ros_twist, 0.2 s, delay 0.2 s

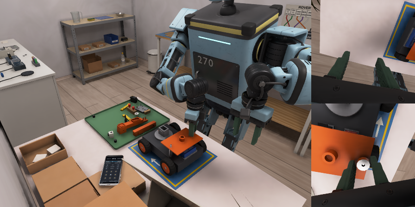R 348 108 931, 0 1 -100, -91 -41 0, 31. L 363 336 1051, 0 1 -100, 2 -100 -1, 55. Base. Camera 945 579 1517, -55 -66 -51, -76 65 -2

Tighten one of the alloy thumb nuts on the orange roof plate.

right_twist: {linear: {x: 0.001, y: -0.002, z: 0.001}, angular: {x: -0.02, y: -0.01, z: 2.11}}
right_gripper: {position: 0.031}
left_twist: {linear: {x: 0.000, y: 0.000, z: 0.000}, angular: {x: 0.00, y: 0.00, z: 0.00}}
left_gripper: {position: 0.054}
cmd_vel: {linear: {x: 0.000, y: 0.000}, angular: {z: 0.00}}
